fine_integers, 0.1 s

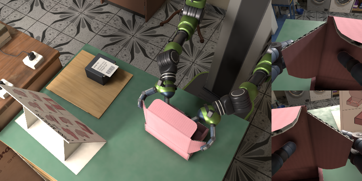R 642 -34 964, 93 1 -37, 1 -100 1, 60, tips 0 -39 146, 12 38 147, -12 39 147. L 628 189 965, 92 13 -37, 13 -99 -1, 60, tips 0 39 145, 12 -38 146, -12 -39 147. Base. Camera 1075 354 1989, -38 -40 -83, -68 73 -4
64244,-3428,96368,25939,233,17687,6027,0,-3887,14560,1151,3815,14665,-1151,3885,14688,62788,18917,96460,-25293,-1643,-17184,6033,0,3885,14524,1151,-3792,14643,-1152,-3924,14675,0,0,0

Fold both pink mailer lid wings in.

63863,-3208,96540,25475,-809,17603,5995,0,-3979,14605,1152,3841,14664,-1152,3585,14588,62451,18649,96570,-24849,-2632,-16989,5992,0,3926,14556,1152,-3727,14620,-1152,-3786,14671,-20,-11,-3
